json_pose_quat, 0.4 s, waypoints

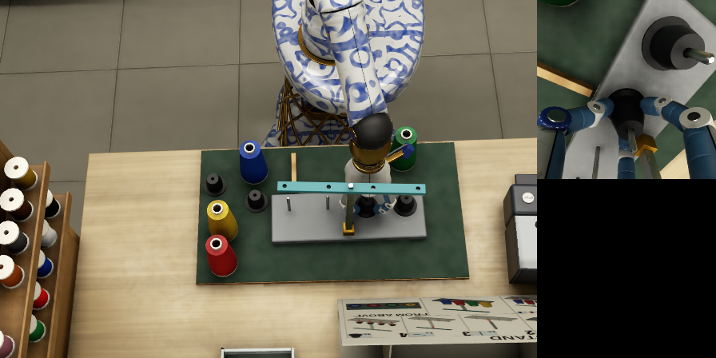R 479 45 950, 12 -1 -99, 99 0 12, 31, tips 0 -23 147, 21 12 147, -19 11 147. Base. Camera 1106 -53 2401, -43 -6 -90, 1 100 -7
{"arm": {"position": [0.479, 0.045, 0.950], "rotation": [0.045, 0.707, 0.705, 0.041], "gripper": 0.031, "thumb": [0.000, -0.023, 0.147], "index": [0.021, 0.012, 0.147], "middle": [-0.019, 0.011, 0.147]}, "base": [0.000, 0.000, 0.000]}

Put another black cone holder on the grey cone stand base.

{"arm": {"position": [0.480, 0.029, 0.996], "rotation": [0.048, 0.707, 0.705, 0.043], "gripper": 0.046, "thumb": [0.000, -0.031, 0.147], "index": [0.028, 0.016, 0.147], "middle": [-0.027, 0.016, 0.147]}, "base": [0.000, 0.000, -0.001]}
